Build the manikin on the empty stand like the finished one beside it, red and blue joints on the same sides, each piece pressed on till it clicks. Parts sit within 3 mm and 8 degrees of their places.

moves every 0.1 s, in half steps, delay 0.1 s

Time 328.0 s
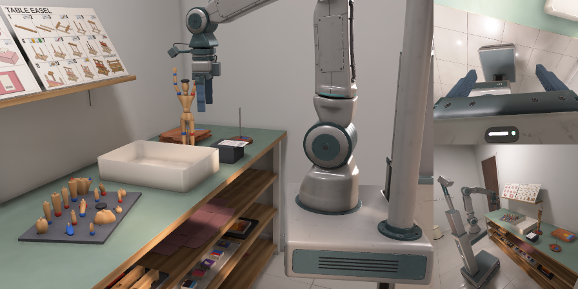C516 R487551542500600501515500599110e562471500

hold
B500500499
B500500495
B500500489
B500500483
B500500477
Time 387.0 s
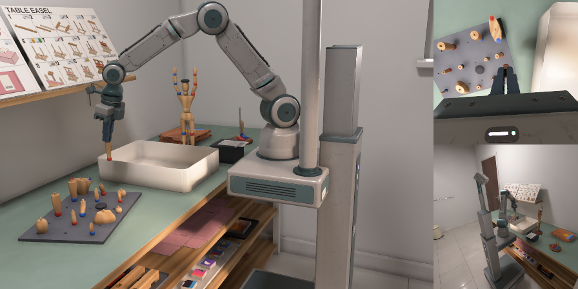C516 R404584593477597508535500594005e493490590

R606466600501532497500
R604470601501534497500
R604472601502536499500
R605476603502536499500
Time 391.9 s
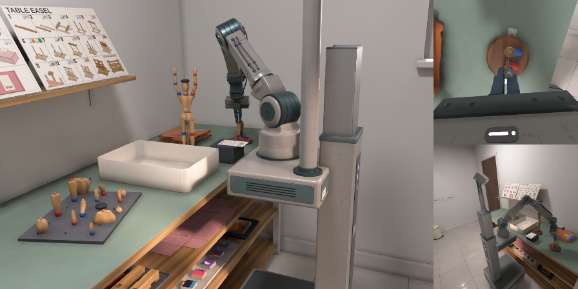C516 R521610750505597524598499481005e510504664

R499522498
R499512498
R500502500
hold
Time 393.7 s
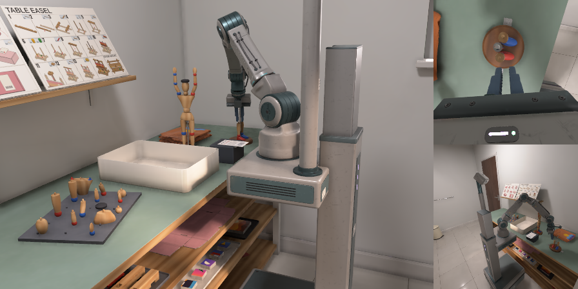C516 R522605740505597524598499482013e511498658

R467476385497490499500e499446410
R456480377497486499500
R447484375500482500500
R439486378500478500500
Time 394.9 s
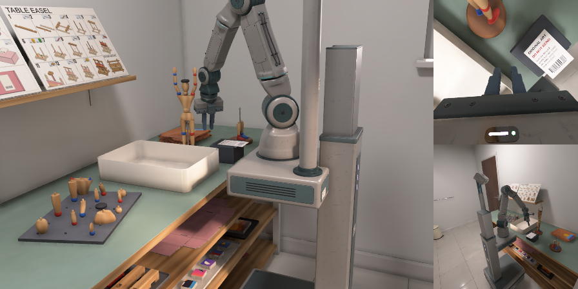C516 R482598668492597523593499536019e522475609

R408500396498464501500
R404500397498464501500
R403502400498466501500
R401502401500466500500
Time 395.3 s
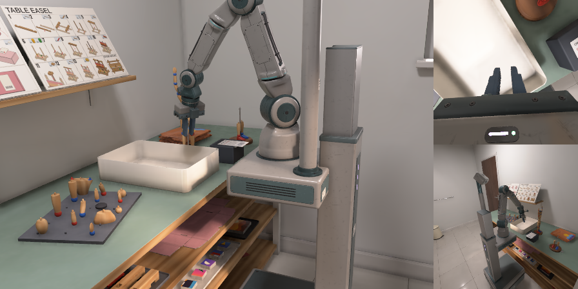C516 R463597646486597520581499559019e521475603

R400504402500464500500e456518464
R399504404498464501500e452520465
R396506408498464501500
R394506409499464503500
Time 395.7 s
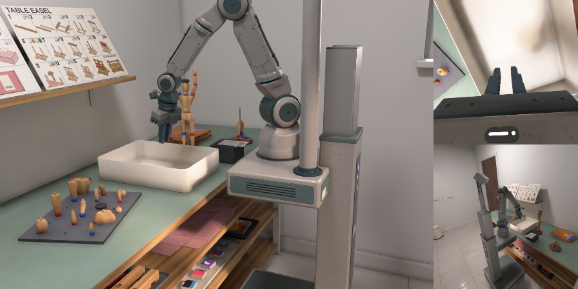C516 R442598625482597516563499577019e512479595

R393508411499464503500
R392508414498466501500
R391510417498466501500
R388512419498470501500
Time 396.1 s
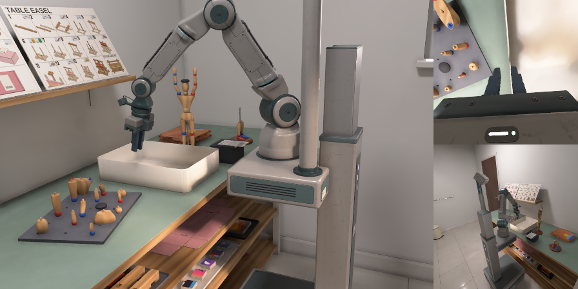C516 R419600607479597510542500591019e499485590

R387514421499474503500
R387516426501478502500
R386518428500482500500
R391520435498488501500
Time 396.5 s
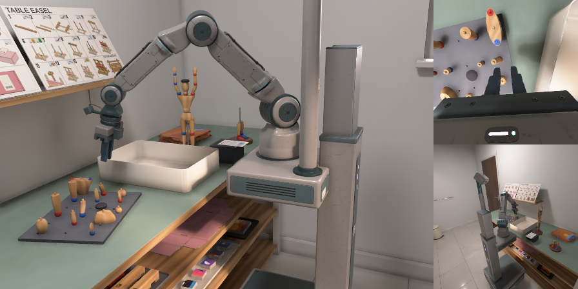C516 R395603590477597506524499597019e485497585

R402524445499492503500
R419526457
R436526469
R456526481
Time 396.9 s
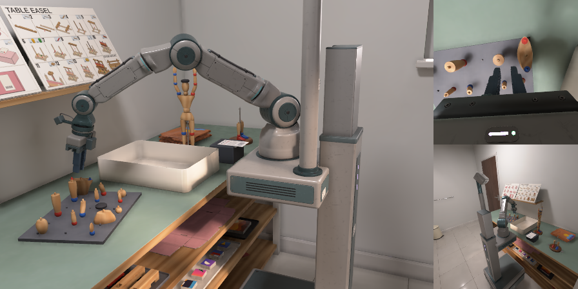C516 R376608579477597505519500598019e471514581

R476520492
R491514495498498501500
R497506499
R499500503500500500500
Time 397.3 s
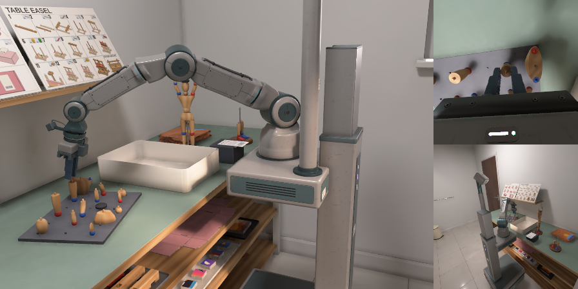C516 R371612577476597504518500598019e467523581

R501498502
hold
R500506500
R501516502
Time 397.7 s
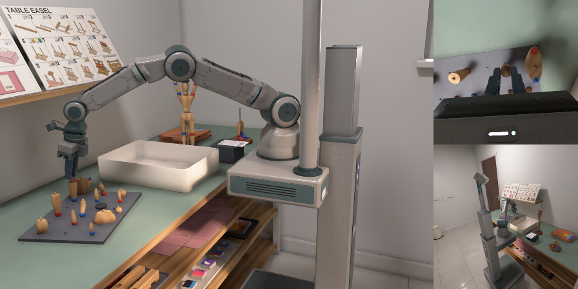C516 R371612577476597504519500598019e467523581

R501520502
hold
R500502500500500500482
hold
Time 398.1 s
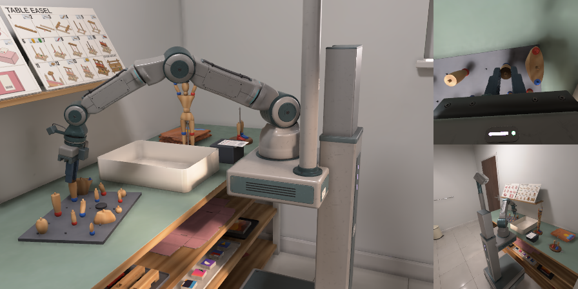C516 R371615577476597504519500598018e466524581

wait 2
R501496502
R501488502
R507474501
R518460500
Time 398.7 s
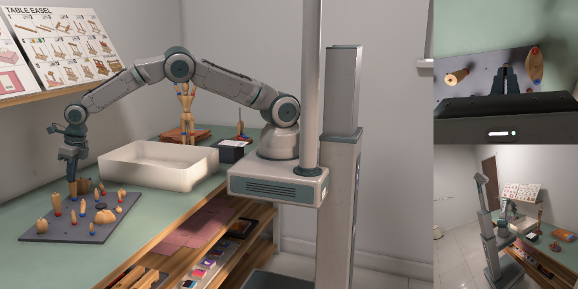C516 R371614577476597504519500598005e466523581

R535446508
R554434521500502500500
R574428538500504500500e566408508
R593428555500508500500
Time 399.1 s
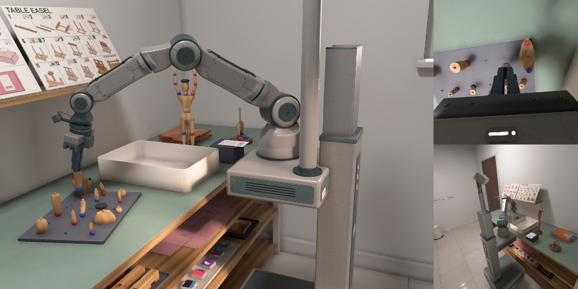C516 R378603579476597504519500598005e473512581

R605434571501512497500
R609442583501516497500
R609452589500522500500
R611460593500526500500
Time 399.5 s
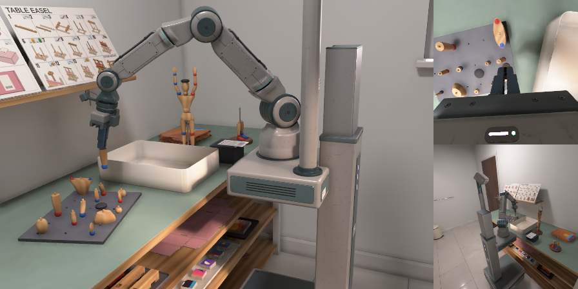C516 R399590593476597506527500596005e491492586

R610466596501528497500
R608470599501532497500
R608474601501534497500
R609476603502536499500
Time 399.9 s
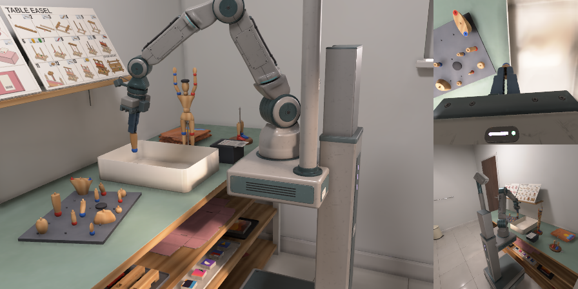C516 R422582612478597511546501589005e509480593

R607480606502536499500
R605484607500536500500
R605484607499536498500
R605486607501534497500
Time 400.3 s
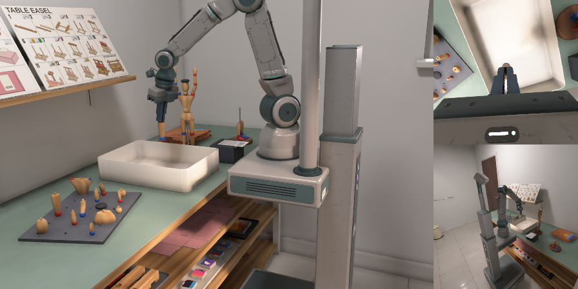C516 R445578634481597516566501575005e525473601

R603488608502534499500
R601492609502536499500
R602492611502536499500
R600494612502534499500
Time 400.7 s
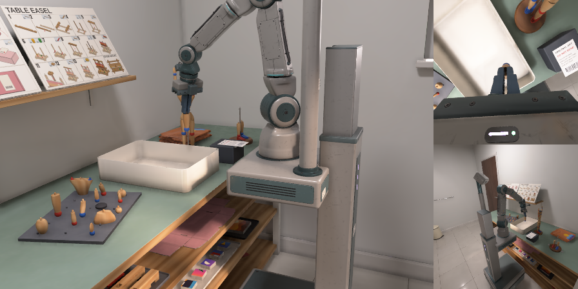C516 R467576656486597520583501556005e538471607

R600496612500534500500
R598498613500536500500
R596500616501536497500
R594502617501534497500e441508515
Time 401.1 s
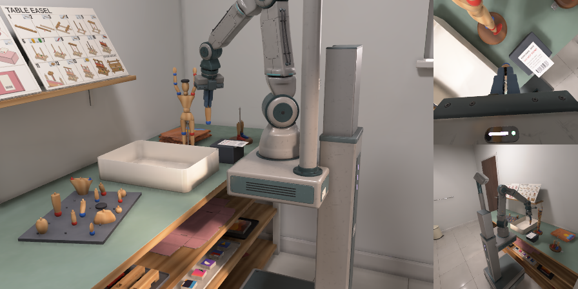C516 R488575679491597522594501533005e542471610

R592504618502534499500e425514525
R592504618502534499500
R590508619502534499500
R585510621502530499500
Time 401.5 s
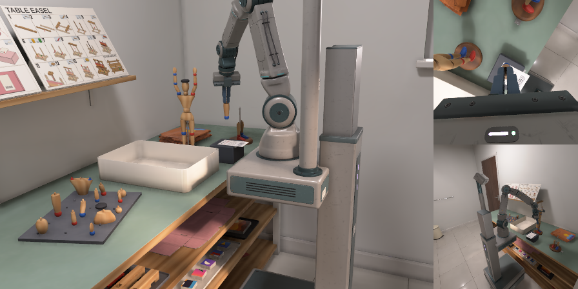C516 R508576703498597524600500509005e528474616

R579514624500526500500
R576516626500522500500
R567522625502518499500
R553524623503514501500
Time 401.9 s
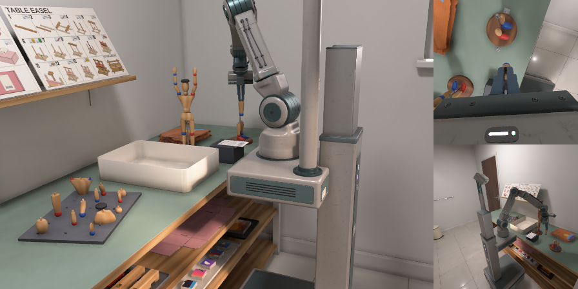C516 R525578729503597523599500489005e516483636

R531528611503508501500
R508530596500504500500
R484528572500502500500e483556561
R463526549e476546538
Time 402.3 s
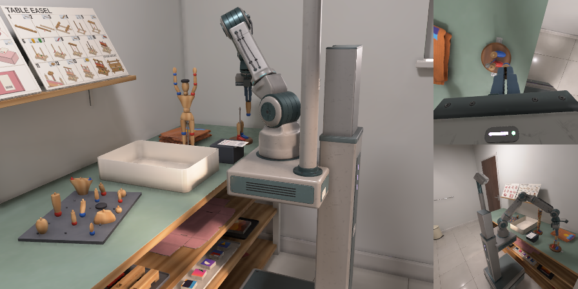C516 R533584752504597523598500482005e514496658

R461520530
R469512515502500499500
R483506506
hold
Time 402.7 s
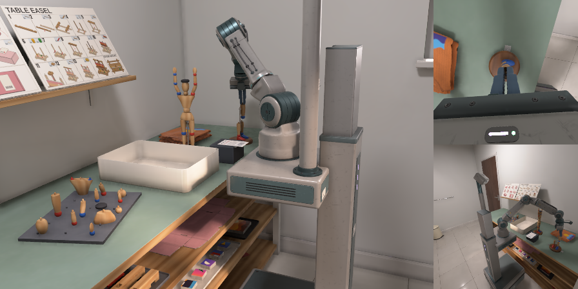C516 R526588760505597523598500481005e510504664

hold
hold
hold
R498502496
R499506494
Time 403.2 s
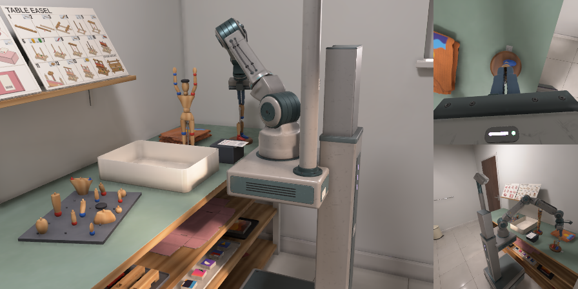C516 R525589760505597524598500481005e510504664

R498508496498500501500
R499508498
R500512500
R500516500
